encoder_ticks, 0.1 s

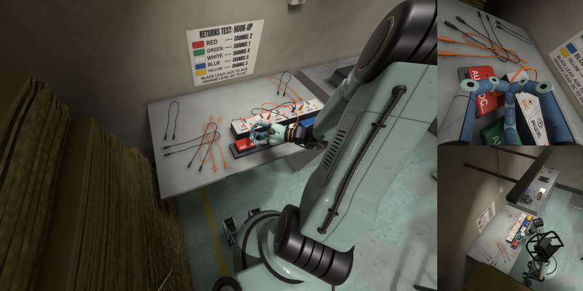R joints 44 28 134 86 71 -85, 379 -78 968, 63 66 -42, 75 -65 11, 0, tips 0 -10 133, 3 3 134, -7 4 133. Torso joints 268. Base. Camera 38 189 1503, 51 -17 -85, -31 -95 0
2548,2364,3577,3027,2861,1086,0,0,-10,133,3,3,134,-7,4,133,268,0,0,2048

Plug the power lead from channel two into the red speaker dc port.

2543,2338,3584,3014,2822,1100,23,0,11,114,-24,-14,100,19,-10,103,268,0,0,2048
